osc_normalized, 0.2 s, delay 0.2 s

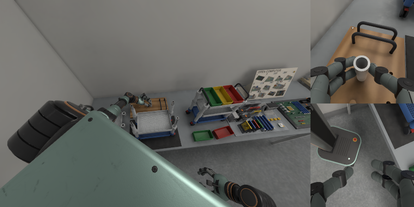R 231 -168 215, -1 42 -91, 94 32 14, 30, tips 0 -24 145, 12 23 146, -12 23 147. L 559 390 87, 62 -44 -64, -58 -81 0, 16, tips 0 17 144, 12 -16 146, -12 -17 146. Base. Head 33 55. Camera 112 40 878, 48 31 -82, 55 -84 0

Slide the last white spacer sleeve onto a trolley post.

[0.000, 0.000, 0.000, 0.000, 0.000, 0.000, 0.53, 0.000, 0.000, 0.000, 0.000, 0.000, 0.000, 0.000, 0.000, 0.000, 0.000, 0.001, 0.033, 0.000, 0.000, 0.000, 0.98, 0.000, 0.000, 0.000, 0.000, 0.000, 0.000, 0.000, 0.000, 0.000, 0.000, 0.000, 0.000, 0.000, 0.000]
